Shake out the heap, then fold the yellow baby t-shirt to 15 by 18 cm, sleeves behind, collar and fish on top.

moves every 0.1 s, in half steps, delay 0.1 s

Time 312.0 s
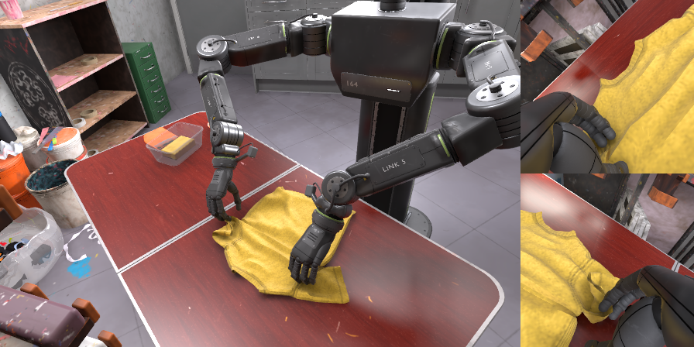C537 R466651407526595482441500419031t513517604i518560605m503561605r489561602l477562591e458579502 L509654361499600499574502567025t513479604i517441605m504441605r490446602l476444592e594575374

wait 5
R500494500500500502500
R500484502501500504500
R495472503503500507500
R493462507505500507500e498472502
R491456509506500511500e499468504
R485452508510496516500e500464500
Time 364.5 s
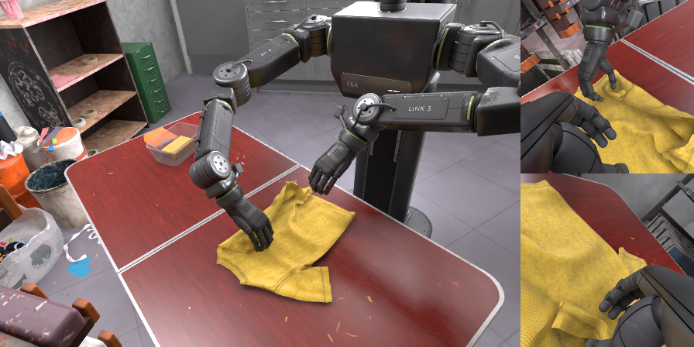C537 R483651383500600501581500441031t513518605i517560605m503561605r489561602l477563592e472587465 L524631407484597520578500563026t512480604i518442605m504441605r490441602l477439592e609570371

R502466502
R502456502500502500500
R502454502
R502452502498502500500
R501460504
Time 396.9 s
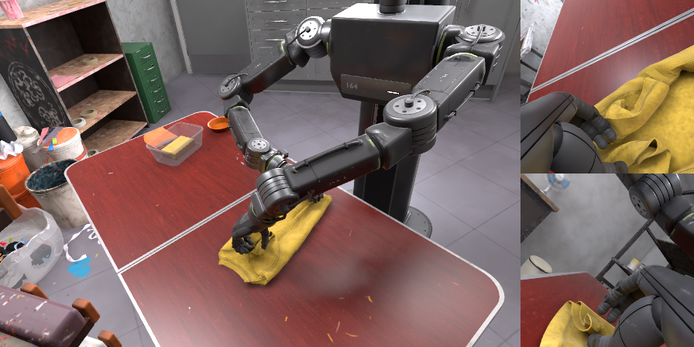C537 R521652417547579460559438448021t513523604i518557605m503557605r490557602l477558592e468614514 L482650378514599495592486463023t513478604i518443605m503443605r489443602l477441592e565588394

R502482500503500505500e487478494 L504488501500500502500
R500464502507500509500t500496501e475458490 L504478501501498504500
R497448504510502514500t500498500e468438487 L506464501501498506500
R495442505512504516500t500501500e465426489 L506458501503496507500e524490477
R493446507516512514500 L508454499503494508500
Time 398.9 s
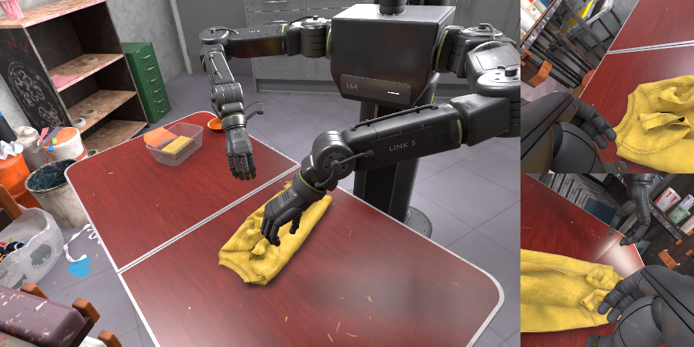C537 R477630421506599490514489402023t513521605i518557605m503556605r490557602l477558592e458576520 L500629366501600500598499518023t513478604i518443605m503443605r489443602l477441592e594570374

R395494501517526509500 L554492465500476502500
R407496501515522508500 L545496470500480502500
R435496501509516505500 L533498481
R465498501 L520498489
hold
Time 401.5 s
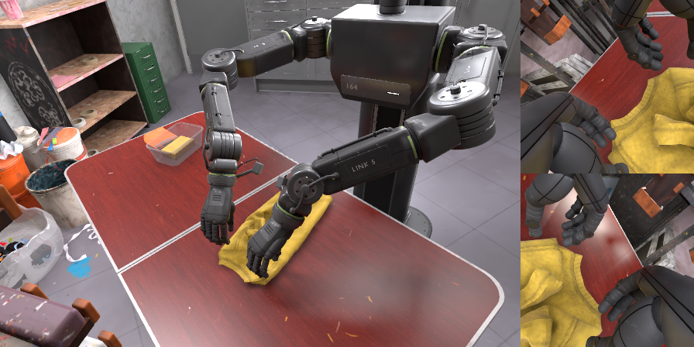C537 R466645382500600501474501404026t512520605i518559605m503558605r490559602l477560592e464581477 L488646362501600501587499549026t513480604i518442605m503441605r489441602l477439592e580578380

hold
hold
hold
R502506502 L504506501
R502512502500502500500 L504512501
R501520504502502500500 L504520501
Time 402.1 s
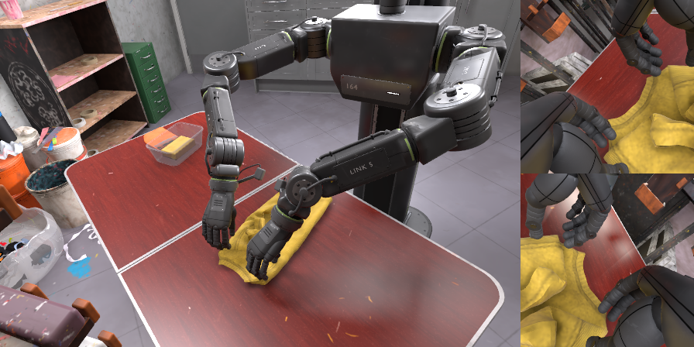C537 R466647381500600501473501404026t512520605i518559605m503558605r490559602l477560592e465582475 L488647362501600501587499550026t513480604i518442605m503441605r489441602l477439592e579579381

R501524504 L502524500498500498500
R501524504 L502524502
R501522504 L502522502
R502514502 L502514502
hold
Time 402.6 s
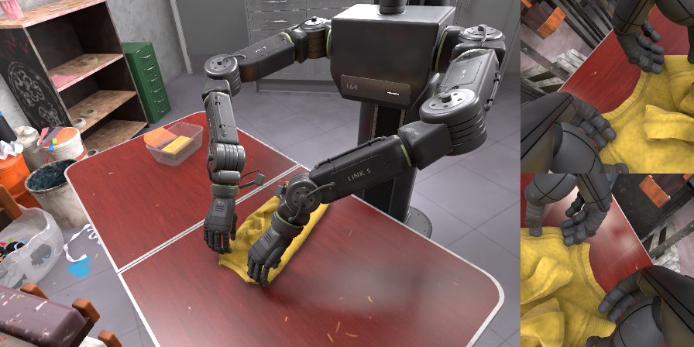C537 R466652382500600502472502404026t512520605i518559605m503558605r490559602l477560592e466585475 L488652361502600500587498550026t513480604i518442605m503441605r489441602l477439592e578581382

hold
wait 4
R502500502 L504500503
R502504502 L504502503
R502506502 L504504501
R502508502 L502506500
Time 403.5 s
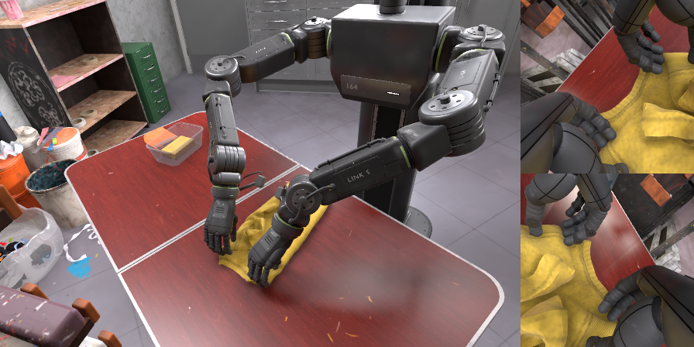C537 R466653382500600502472502404026t512520605i518559605m503558605r490559602l477560592e466585475 L488653362502600500587499550026t513480604i518442605m503441605r489441602l477439592e578582382

R502508500 L502506500
R502510500
Rt500499500 Lm501500500
Rt501499500 L502504502i500499501
R500506502 L502506500
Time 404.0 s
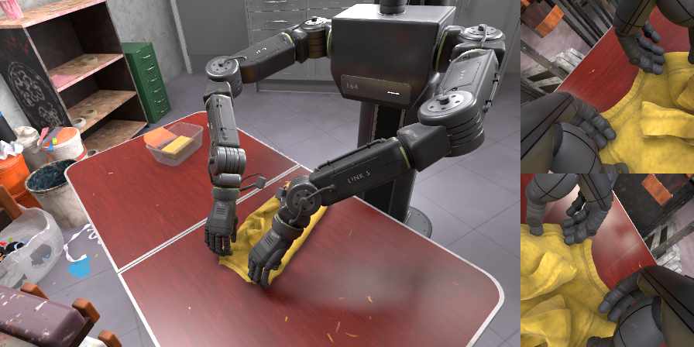C537 R466654382500600502472502404026t512520604i518559605m503558605r490559602l477560592e466586474 L488653361502600500587499550025t513480604i518442605m504441605r489441602l477439592e578583382

Lm500501500
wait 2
Rt502499500
Li500498500
hold
Lt500501501m499500500
hold
Rr500499500l500499500
Rt501504500i500498500m500499500r500494500l500495500
Rt501509498i500496499m500498499 Li500498501
hold
Rt501507499m500498500 Li500498501
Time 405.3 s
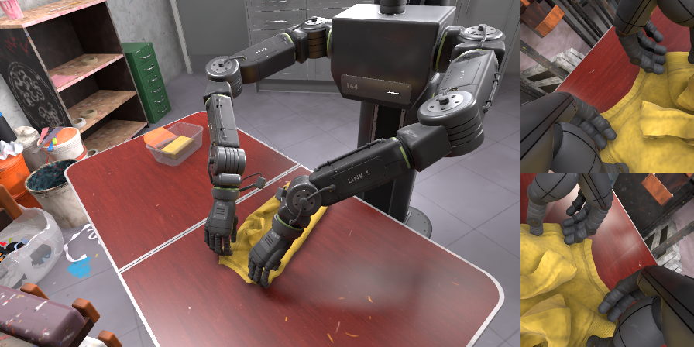C537 R466654382500600502472502404023t512522604i518557605m503558605r490555602l476557592e466586474 L488653361501600500587499550025t513480605i518442605m503442605r489441602l477439592e578583382

Rt500501500l500499500 Lm501500500
R502504500t500498501i500500501m500500501r500499500 Li501497500
Rr500498500l500498500 Lt500501499
Rt500497501i500501501
Rt500500501i500499500m500499500r500498500 Lt500497499i500501500m500502500r500502500l500502500
R500504502502500498500t501511497i500493498m500495499l501499500 Lt500496500i500504500m500505500r500505500l500505500
R500506502t503524490i499486495m501492497 L502506502502500498500r500505500l500505500
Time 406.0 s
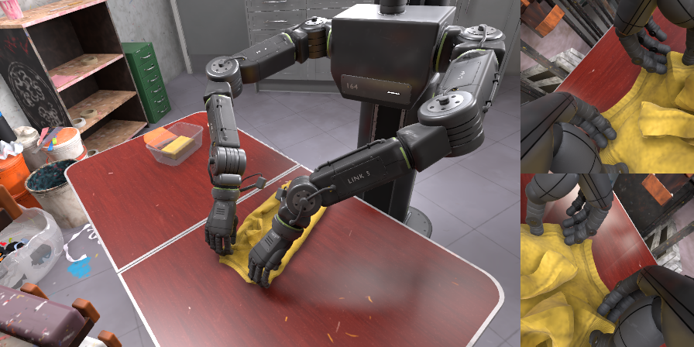C537 R466654382500600502472502404016t513527603i518555605m503556605r490552602l476553592e466586474 L488653361501600500587499550024t513479604i518442605m504442605r489442602l477440592e578583382

Rt505532483i499482493m501489496r500498500l500498500 Li500504500m500505500r500505500l500505500
R502504500m501491497r500498500l500498500 Lt500496500i500504500m500505500r500505500l500505500
Rt504523487i500485494r500498500l500498500 Li500504500m500505500r500505500l500505500
R502504500t504524486i500484493m500492497r500498500l500498500 Lt500496500i500504500m500505500r500505500l500505500
R502506500i499483493m500491497r500498500l500497500 Lt500495500i500504500m500506499r500506500l500505500
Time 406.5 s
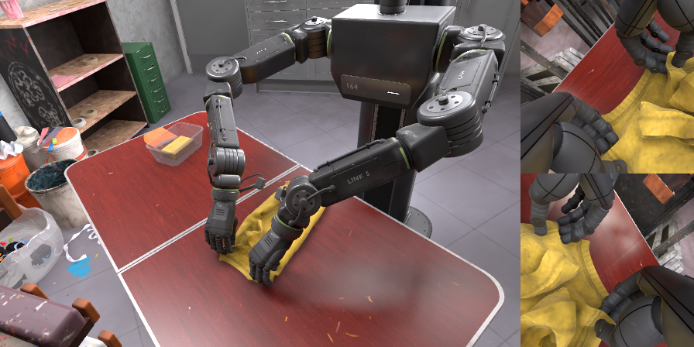C537 R466654382501600503472503404000t514537601i519550604m504551604r490549602l477551592e466586474 L488653361502600501587498550015t512476605i518449605m504448606r489450602l477448592e578583382

Rt503525485m500490497r500497500l500497500 L504504501t500494500i500504500m500506499r500506500l500505500
Ri496483493 L504506501i500504500m500506499r500506500l500505500
Ri498482492m500490496l500498500 Lt500493499i500505500m500505499r500506500l500505500
Rt504525484i500481492r500498500 L502506500t500495499i500505500m500506499r500506499l500505500
Rt505526484m501490496 Lt500497499i500505500m500506500l500505500
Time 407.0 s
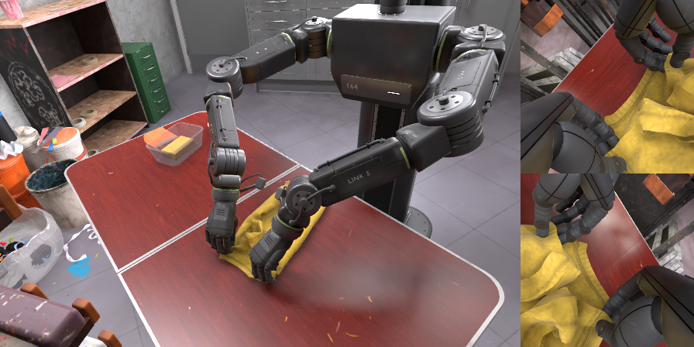C537 R466654381501600502472503404000t513538601i516550604m503549604r490546602l477547592e466586474 L488653362502600501587498550007t512474605i518454606m504454606r489458603l477456592e578583382

Rl500499500 Li500506499
Ri498481492 Li500506498m500506499
Rm500490496r500499500l500499500 Lt500491498i499503499m500503498
Ri497480491r500499500 Lt502476491i498510495m500506496
Rt504527484i495482492m500489496r500498500l500499500 Lt504464482i498516491m501509494
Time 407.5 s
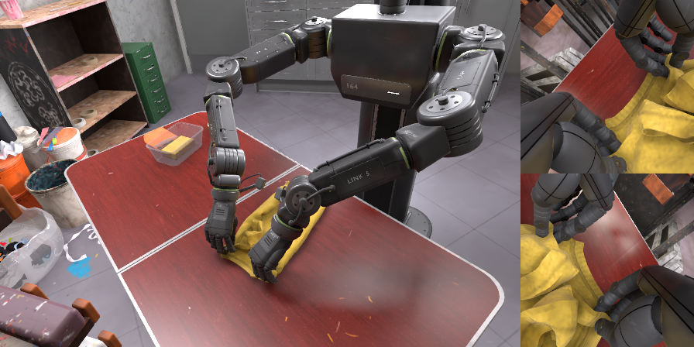C537 R466654382501600502472503404000t513538601i522547604m504549604r490545602l477546592e466586474 L488653362502600501587498550003t513474605i518458605m503458606r489461602l477460592e577583382

Lt506460477i498520489m501511493
Rm501488495l500499500 Lt506462478
Rt507527483i499480491r500499500l500499500
Lt505462478i498521489m500512494
Rl500499500 Li497522489
R499504504i499480490r500499500 L502500500t505462477
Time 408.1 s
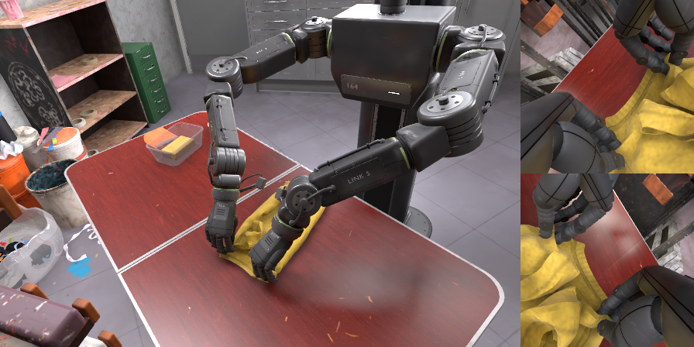C537 R466654381501600502472503404000t511539601i518547605m503549605r489543602l476545592e466586474 L488653362502600501587498550000t513470604i518458605m504458606r489461602l477460592e578583382

R499496506m501487494 L504492503500500502500t505461477i497522488m500513493
R501484506500500502500 L505482505i497522488
R503470508498500502500t507528482 L509470507497500504500m500513493
R506458511495500503500m501487494r500499500l501499500 L510460512497500504500
R510452516493500503500 L514454514495500505500
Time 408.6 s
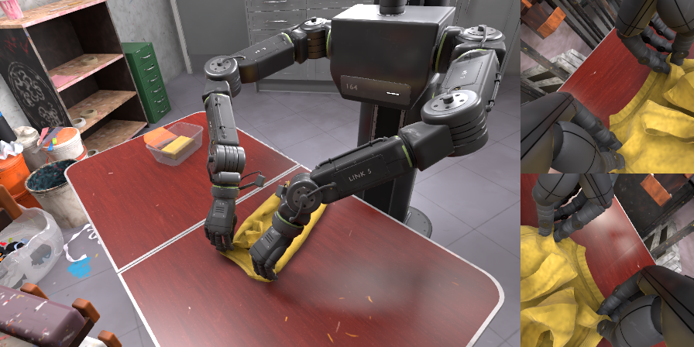C537 R466652382500600502472502404000t511539601i518547605m503549605r489543602l476544592e466585475 L488651362501600500587499550000t513470605i518458605m503458606r489461602l477460592e579582381

R512450518492500503500r500499500 L516454518495500507500t505460477
R513450520490500503500 L519454521495500509500m501513492
R517452525488500502500 L521454523494500511500
R520454527487500504500 L524456528494502511500t505460476m501514492e535472483
R522458529488500502500 L524458530494502511500i497523487e535474485
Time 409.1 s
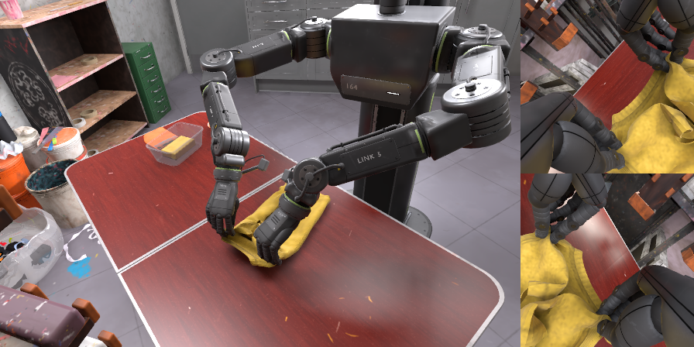C537 R468643385498600496472495404000t511539601i518547605m502549606r489542603l477543592e463582481 L491642365495600497586506550000t513470605i518458606m503458606r489461602l477460592e585576378

R524460532490500503500 L526464532495500509500e534478487
R524466530490500503500 L524468530495500509500e526482490
R522472527492500503500 L522474527497500508500i497524487
R517480523494500501500 L517480521497500506500
R512488514 L512488514
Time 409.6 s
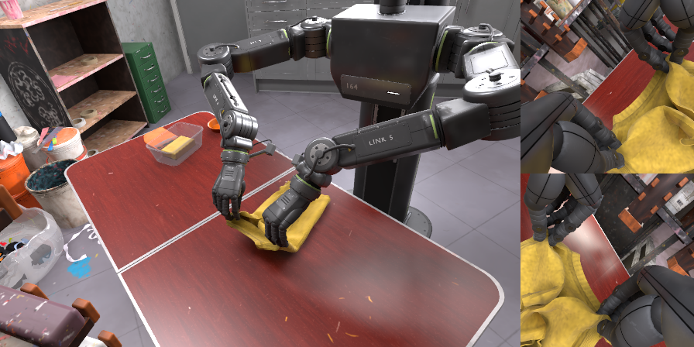C537 R472636391496599488472488405000t511539601i518547605m502549606r489542603l477543592e460580489 L495636370489599493586513549000t513469605i518457606m503458606r489461602l477460592e591571375

L507494507
hold
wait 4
R504498503 L502498502
R507492507498500502500 L507492507500500502500
R510484512496500501500 L510484514499500504500
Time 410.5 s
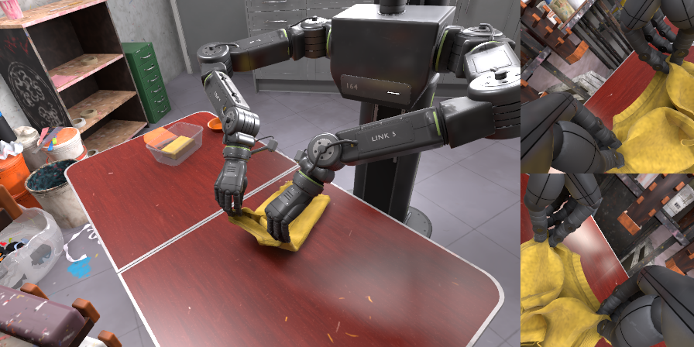C537 R473635392496599488472487405000t511539601i518547605m502549606r489542603l477543592e460580491 L496635372488599493586514549000t513469605i518457606m503458607r489461602l477460592e593571375

R514476518493500503500 L515474520497500506500
R515472522492500503500e495492521 L518470527497502508500
R520470527490500503500i499479490e494490527 L522466531495500509500
R522470531488500502500 L525466534495500509500
R525470534488500502500 L529468539495500509500
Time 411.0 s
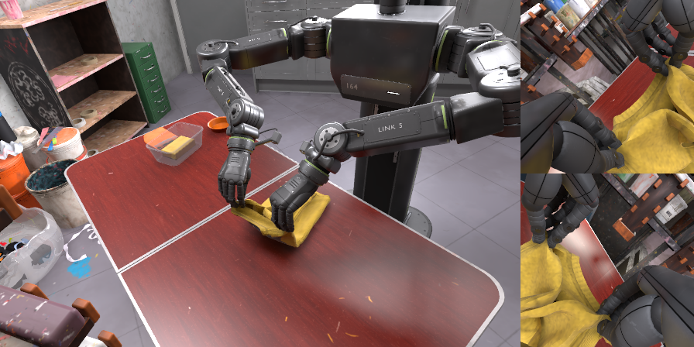C537 R476631395495598483472482406000t511539601i517547605m502549606r489542603l477543592e459579494 L499630376484598491585519549000t513469605i518457606m503458607r489461602l477460592e596569374

R527474536487500504500m502487494 L530472541494500511500
R528480541487500504500 L532478545494502511500
R530488543485500504500 L536486548494500513500e525504494
R534494547485498504500 L537494550494500513500
R535502550485498504500 L541500552492500513500
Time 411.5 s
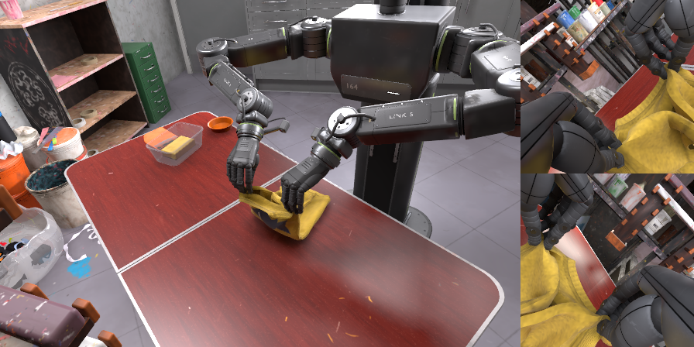C537 R481627402492596474473473408000t511539601i517547605m504549606r489542603l477543592e458579502 L504626384476596487584527548000t513469605i518457606m503458607r489461602l477460592e601569372

R535504552483500504500 L540504556492500513500
R537508554483500504500 L542508559492500515500
R537510554483500504500m500486493 L542510559492500515500
R535512552483500506500 L542512557492500515500
R533514549485500504500r500499500 L541514554492500515500e506534499
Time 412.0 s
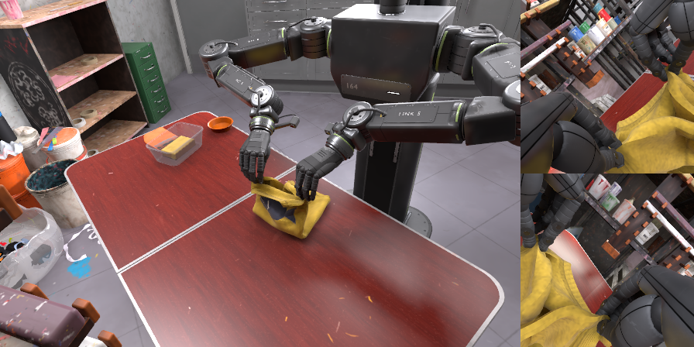C537 R487628412489592464474462411000t511539601i517547605m503549606r489542603l477543592e458584511 L512627394468593481580537546000t513469605i518456606m503458607r489461602l477460592e605574371

R532518545485500504500t507529482l500499500 L539518552492500515500e502536500
R530522543485500504500 L536522548492502513500e500536502
R528524541487500504500 L532526545494502511500e497540504
R527528536488500502500i499478489 L530530541494500511500e495540503
R525530534488500502500 L529534539494500511500e497550506
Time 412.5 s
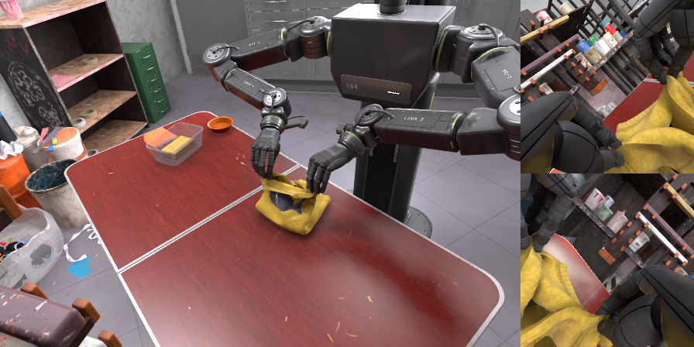C537 R493632420486588455475453415000t510539602i517548606m502549606r489541603l477542592e459589518 L518630403459588477577547544000t513469605i518456606m503458607r489461602l477460592e606581371

R522530529490500503500 L525534536495500509500e513580510
R520530527490500503500 L522534531495500509500e537622522
R517528523492500503500 L520530527495500507500e549628527
R515524520493500503500 L519528521497500508500e548610529
R510516514 L514518512497500506500e533570523
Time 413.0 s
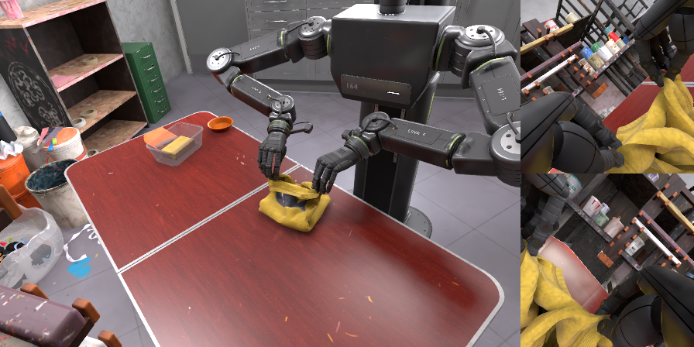C537 R496637425485585449476447419000t510539602i518548606m502549606r489541603l477542592e461594522 L522637409454585474574552542000t513469605i518456606m503458607r489461602l477460592e609597374

R507510509
L504504503
hold
hold
R502498500
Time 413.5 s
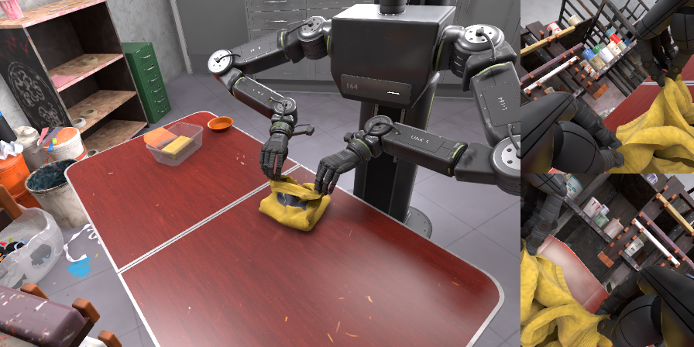C537 R497639426484584448477446419000t510539602i518548606m502549606r489541603l477542592e461596523 L523639410453584474573554541000t513469605i518456606m503458607r489461602l477460592e613606376

L502498500
R497490493 L498492498
R494482487502500498500 L495486493500500498500
R487472480507500497500 L492478487503500496500
R484466473508500497500e488470482 L488474484503498494500
R480464469510500497500 L487470480503498492500
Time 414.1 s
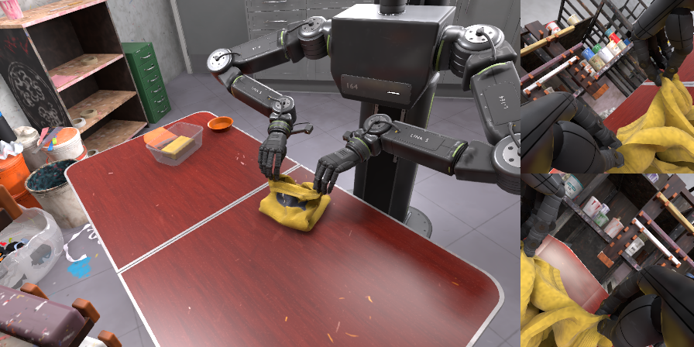C537 R496637424485585450476448418000t510539602i518548606m502549606r489541603l477542592e461594522 L522637409454585474574553542000t513469605i518456606m503458607r489461602l477460592e613605376

R477462464510500497500 L485468478503500492500
R474466460513500496500 L482468473505500491500
R472468457513498496500 L480468471505500491500
R470476453515500496500 L478470469505500491500
R469482451515500496500m502486493 L476472468506500489500
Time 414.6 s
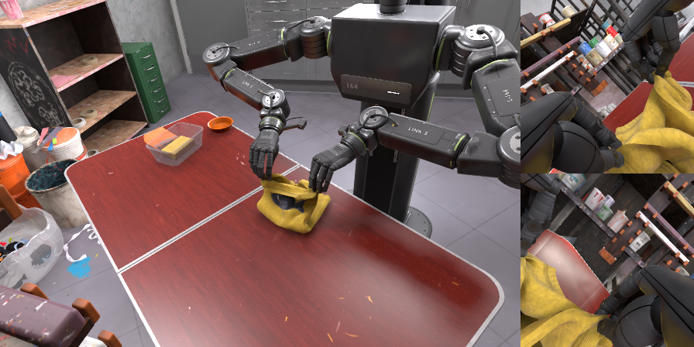C537 R491631417488589457475455414000t510539602i518548606m502549606r489541603l477542592e459589517 L519631404459588476576547544000t513469605i518456606m503458607r489461602l477460592e611599374

R467488449517500494500 L477474466508500489500e489458490
R465492448517500494500 L475476464508500487500
R467492449517500494500e497472449 L475478464508500489500
R467494451517500496500r500499500e497470453 L477480464506500489500
R470494453515500496500 L477484466506500489500
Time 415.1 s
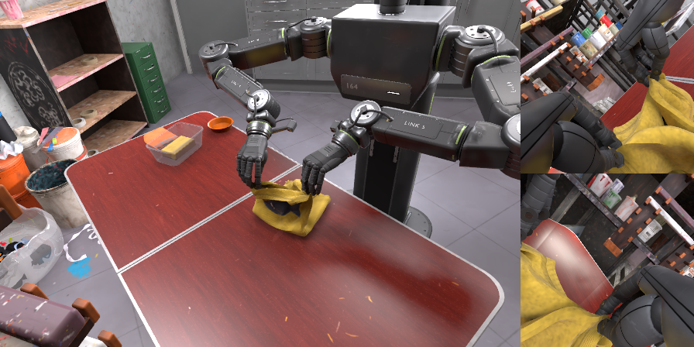C537 R484629407491594467474466410000t510539602i518548606m501548606r489541603l477542592e458584509 L514627398466592481580539546000t513469605i518456606m503458607r489461602l477460592e609592372

R472494457515500496500 L480486469506500489500
R475496462512500498500 L482490471505500491500
R478496469510500497500 L485490476505500493500
R485498478 L490494484
hold
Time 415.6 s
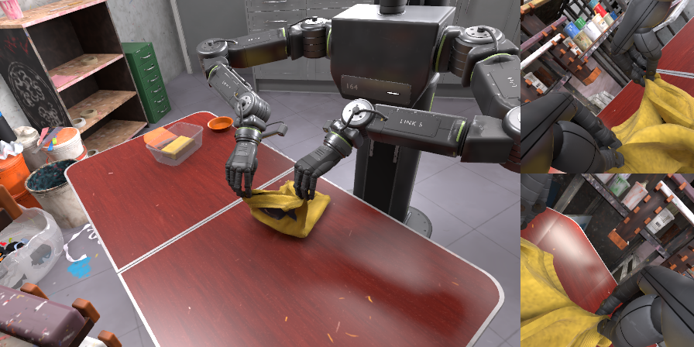C537 R479629400493597475473475407000t510539602i518548606m501548606r489540603l477542592e458580501 L510625392472595484582532547000t513469605i518456606m503458607r489461602l477460592e608587372

hold
L500498500
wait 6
L502500500
hold
hold
R505500505498500502500 L503504505500498500500
R507504509498502502500 L505508507498498502500
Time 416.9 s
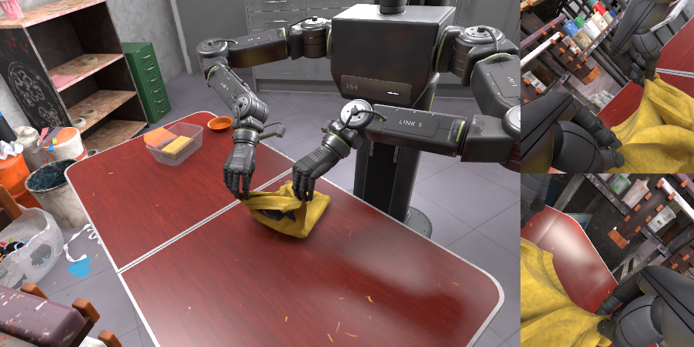C537 R478629399494597476473475407000t510539602i518548606m501548606r489540603l477542592e458580500 L510625391473595485583531547000t513469605i518456606m503458607r489461602l477460592e607587372

R510508514496502501500 L507514509498496502500
R512510516494504501500 L508518511497496504500
R514514518493504503500 L510522514497494504500
R515516520493504503500 L512524514497494506500
R517518523493502503500 L512524514497494506500
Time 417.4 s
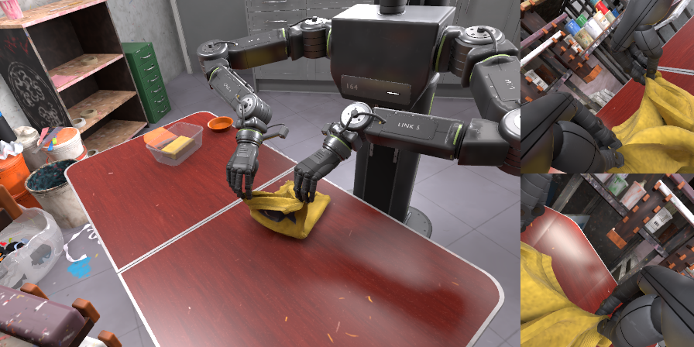C537 R480631401492596473472472408000t510539602i518548606m501548606r489540603l477542592e458582502 L510628393472594483581533549000t513469605i518456606m503458607r489461602l477460592e607589372

R517518525492502503500 L514526516497494506500
R518520527491504505500 L514528518497494506500e497520506
R518522527489504504500 L515530520495494505500
R520524527487504504500 L515532520495494507500
R520528527485504504500 L517534521495494509500
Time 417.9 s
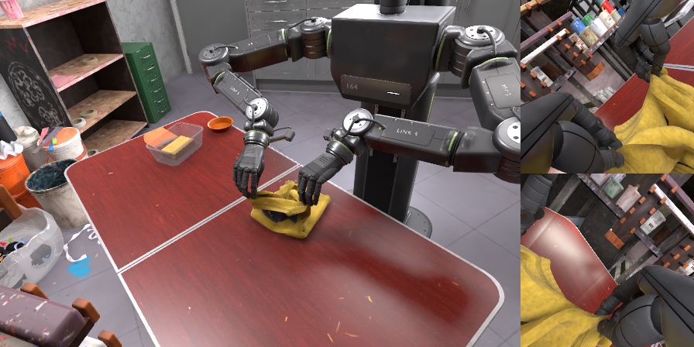C537 R482634405489594469471467410000t510539602i518548606m501548606r489540603l477542592e458586505 L513633396469593480578537551000t513469605i518456606m503458607r489461602l477460592e607594373

R520528527485504504500 L517534523493494509500
R518528527485504506500 L517534523493496509500
R518528527485504506500 L517532523493496509500
R518526527485504506500 L518528527492498511500
R520522527485502504500e506524517 L518522531494498511500e524578532
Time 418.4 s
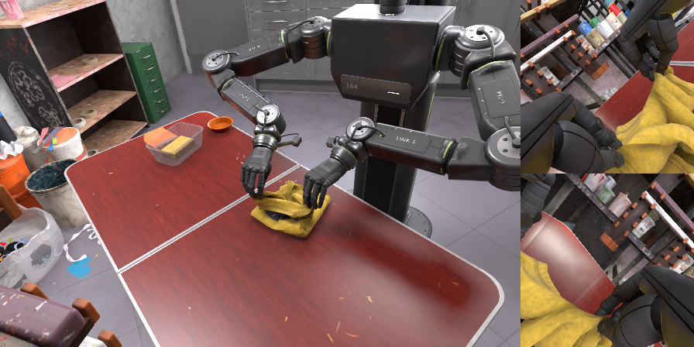C537 R486640410485591460470458415000t510539602i518548606m501548606r489540603l477542592e459592509 L515640399465590475574543552000t513469605i518456606m503458607r489461602l477460592e607601375

R520518529487502504500 L520518529494498511500e545614551
R522514529489500504500 L523516526493498509500e552614556
R522512529489500504500 L525516522493498509500e545590549
R520510529490500503500 L523514524493498509500e535562539
R520508527490500503500 L521510525493500509500e528546532
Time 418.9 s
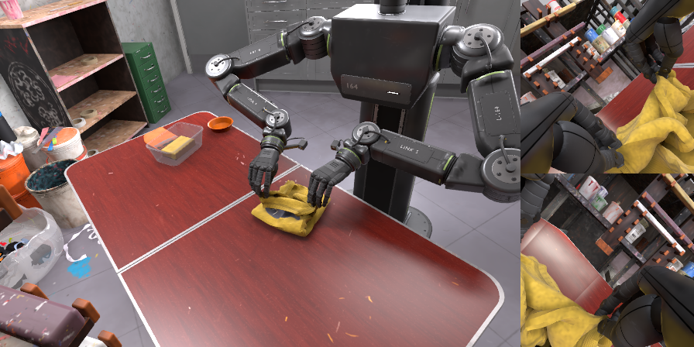C537 R489643415482586453470450419000t510539602i518548606m501548606r489540603l477542592e460597513 L519643405460587471570550551000t513469605i518456606m503458607r489461602l477460592e614618383

R518506527492500503500 L521508525493500509500e522536527
R519506525492500503500 L519506523e519530523
R517504523493500503500 L517504521495500507500e517526521
R514504518494500501500 L516502518e515524520
R510502514496500501500 L510500514e510516516
